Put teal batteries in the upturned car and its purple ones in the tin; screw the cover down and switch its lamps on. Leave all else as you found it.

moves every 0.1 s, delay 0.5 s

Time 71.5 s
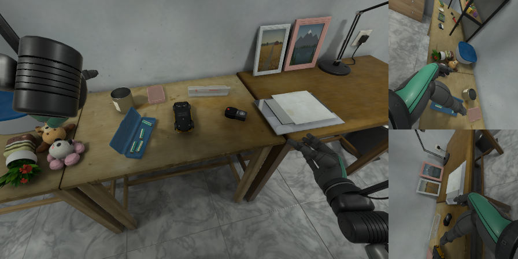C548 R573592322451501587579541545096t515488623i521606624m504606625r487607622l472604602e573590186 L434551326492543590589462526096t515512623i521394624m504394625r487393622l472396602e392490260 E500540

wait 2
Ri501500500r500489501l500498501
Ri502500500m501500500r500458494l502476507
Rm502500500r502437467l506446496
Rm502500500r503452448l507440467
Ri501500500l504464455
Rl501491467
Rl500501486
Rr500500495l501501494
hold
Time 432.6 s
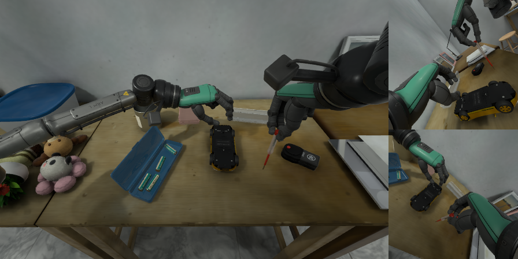C542 R542560314500600500498500600002t515539624i524557625m505555625r490543556l478541552e611548254 L518575343559581505419559492024t515473624i524433626m506434625r490460566l479461560e409549285 E505525

Lt518444458i500455476m498434474r492404528l483436536
Rt502510497i498492497 Lt494454463i500477483r495414498l479423510
Lt490476480i500492493m499482485r499454482l488442484
Lt494494496i499500501m499496497r501489492l498478486
Lt499509507i493523518m499522515r501507504l501495495
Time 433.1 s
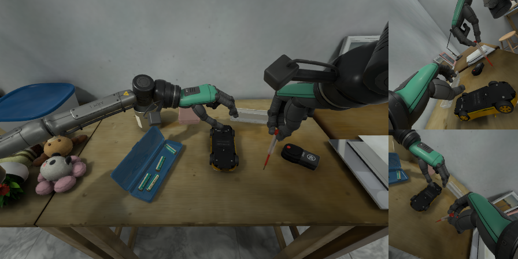C542 R542560314500600500498500600002t515539624i524557625m505554625r490543556l478541552e611548254 L518575343559581505419559492032t545458621i526407626m507415630r490461579l479462564e409549285 E505525

Lt494522514i490555528m499569520r502549516l503520513
Lt482534512i493577519m501597486r505587493l510561511
Lt470541501i498565505m502576457r506579460l516576481
Lt472535493m502534457r505542448l512552459
Lt481522494m501507480l509517464
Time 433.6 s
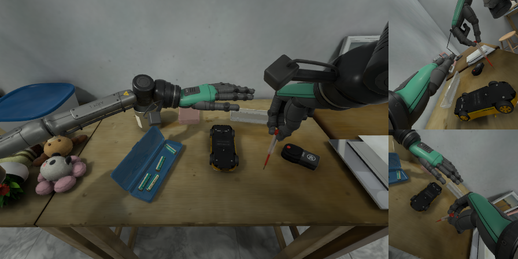C542 R542560314500600500498500600002t515539624i524557625m505554624r490543556l478541552e611548254 L518575343559581505419559492029t561398574i526360601m504349604r483362604l460380589e409549285 E505525

Lt490511497i500503499m501502493
Lt496502498i500503499m500500495l501500495
R498497501500504500500 L500504500t499501498r500500499
R494492504500511500500 L501513499500501501500t498501498
R490488507500516500500e483491523 L501520499
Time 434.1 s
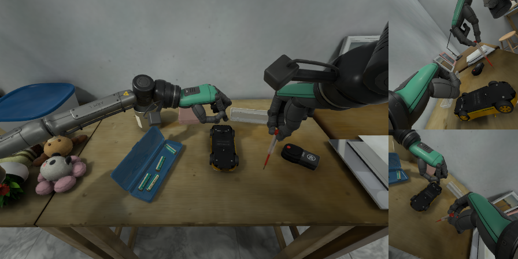C542 R542560314500600500498500600002t515539624i524557625m505554624r490543556l478541552e611548254 L518575343559581505419559492000t532445585i517448626m506456583r490459577l475460576e409549285 E505525

R488487508500518500500e482484525 L501523500500501500500t499500499
R491489506500515500500i498491497m501498500e486484519 L501522500500501500500
R495495502500508500500e492492510 L502523499500501500500
L502516499500501500500
L501508499
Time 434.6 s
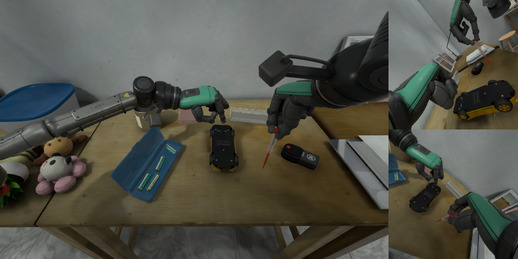C542 R541559315500600500505500600002t515539624i524557625m505554624r490543556l478541552e609548257 L518577343558581505419558493000t522456581i517452625m506456574r490460566l478461560e409550285 E505525

hold
R500499500
hold
hold
Rt502510497m500497498
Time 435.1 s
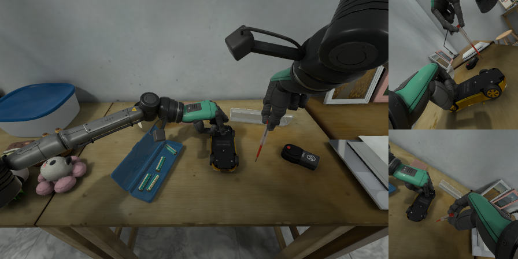C542 R537555317500600500524500597002t515539624i524557626m506554625r490543556l478541552e604543264 L519588343558581504419558494000t521456580i517452625m506456574r490460566l478461560e412555285 E505525

L500501500
Rt502507498i498493497m500499499 L500503500
L500504500
L500504500
Ri498493498 L500504500
L500505499
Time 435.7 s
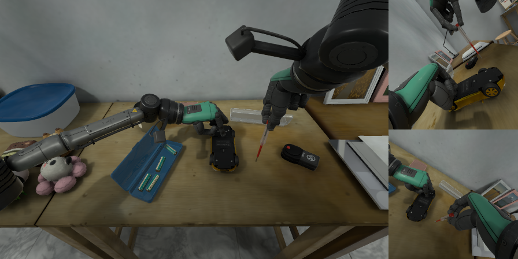C542 R537555318500600500524500597002t515538624i524557626m506554625r490543556l478541552e604543264 L519589343558581504419558494000t521456580i517452625m506456574r490460566l478461560e412556285 E505525

L500505499i500501500
L500499500
hold
hold
hold
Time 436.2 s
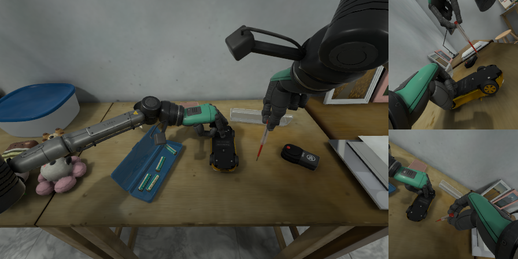C542 R537555318500600500524500597003t516538624i524557626m506554625r490543556l478541552e604543264 L519591343558581504419558494000t521456580i517452625m506456574r490460566l478461560e412557285 E505525

hold
hold
R491499505500510500500e488490512 L500502499
R481499511500521500500e476479524 L500503499501501499500
R474499515500526500500e469466528
R475500515500527500500t501509497i498492497e469456523 L499503500
